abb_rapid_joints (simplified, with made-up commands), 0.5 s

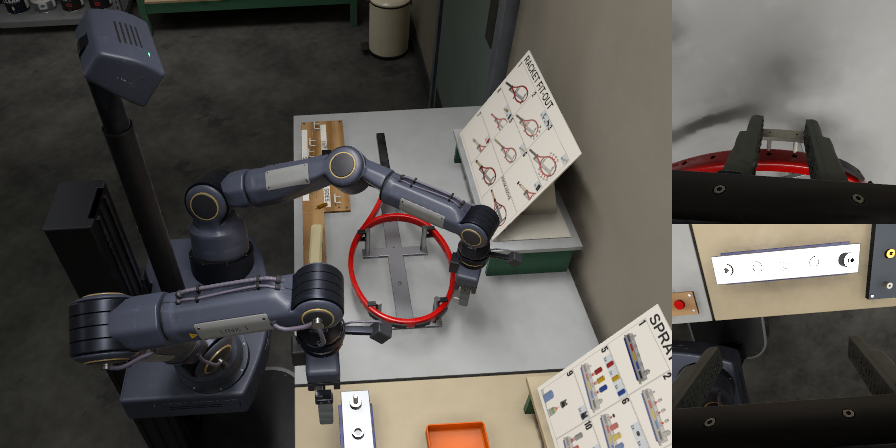R joints -46 -14 -43 88 -31 103 -3, 307 -388 345, 0 0 -100, 0 -100 0, 110. L joints -14 77 37 33 -53 88 13, 636 -28 78, 0 0 -100, -39 -92 0, 35. Torso joints 522. Base. Camera 322 -901 1231, 2 70 -72, 100 -5 -3
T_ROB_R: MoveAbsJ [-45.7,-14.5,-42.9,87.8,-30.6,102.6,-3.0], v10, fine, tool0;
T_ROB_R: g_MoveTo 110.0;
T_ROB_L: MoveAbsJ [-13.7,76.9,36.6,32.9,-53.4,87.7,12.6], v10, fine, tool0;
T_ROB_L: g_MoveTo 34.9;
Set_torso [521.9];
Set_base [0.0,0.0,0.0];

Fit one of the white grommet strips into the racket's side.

T_ROB_L: MoveAbsJ [-12.0,74.0,36.7,39.6,-53.0,85.7,15.4], v60, fine, tool0;
T_ROB_L: g_MoveTo 24.9;
Set_base [0.0,-0.1,0.0];
